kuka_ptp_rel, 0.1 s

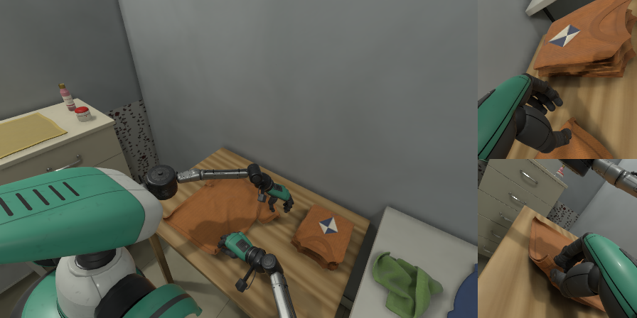R joints 67 79 -67 124 141 -41 -71, 411 -104 33, -1 51 -86, 15 85 50, 0, tips 17 50 120, 21 60 126, 4 54 124, -13 51 122, -28 53 109. L joints 109 -11 -97 35 104 -47 -8, 684 -176 56, 3 -6 -100, -62 78 -6, 37, tips 15 -21 124, 21 -73 125, 4 -73 125, -12 -73 122, -28 -75 109. Torso joints 127. Base. Camera 88 -400 812, 62 47 -63, 62 -79 3

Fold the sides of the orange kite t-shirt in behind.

R: PTP_REL {A1 -0.02, A2 0.06, A3 0.01, A4 0.03, A5 0.06, A6 0.00, A7 -0.07}
L: PTP_REL {A1 -0.76, A2 -0.36, A3 0.15, A4 -0.88, A5 -0.15, A6 0.31, A7 -0.71}
L: GRIP(36.5)
